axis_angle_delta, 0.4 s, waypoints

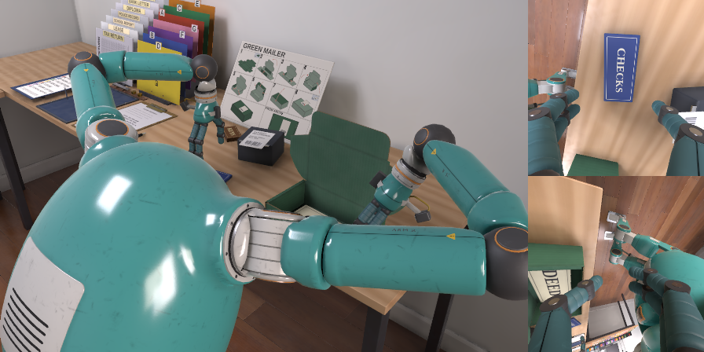R 339 -239 904, -37 37 -85, -92 -28 28, 36, tips 0 -27 146, 12 26 146, -12 26 146. L 444 321 871, 0 1 -100, 97 23 1, 102, tips 0 60 145, 12 -59 147, -12 -59 147. Base. Camera -345 -609 1487, 64 58 -51, 67 -74 0

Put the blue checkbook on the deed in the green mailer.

right position: 0.0 0.0 0.0; rotation: -0.75 0.48 0.46 0.1; thumb: 0.0 0.0 0.0; index: 0.0 -0.1 0.0; middle: 0.0 0.0 0.0
left position: 0.3 3.1 -2.1; rotation: 0.19 -0.08 0.98 0.2; gripper: 10.2; thumb: 0.0 0.0 0.1; index: 0.0 0.0 0.0; middle: 0.0 0.0 0.0
